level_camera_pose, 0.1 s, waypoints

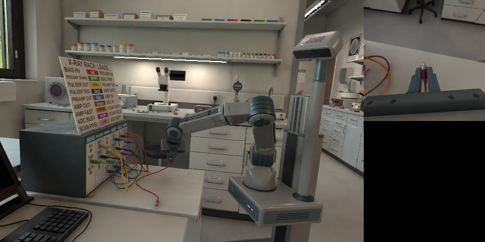R -33 364 1184, -8 80 60, 99 -1 15, 11. Base. Camera 439, 1 15 99, 100 -6 0
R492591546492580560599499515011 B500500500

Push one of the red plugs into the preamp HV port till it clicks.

R476579535469580552586500551000
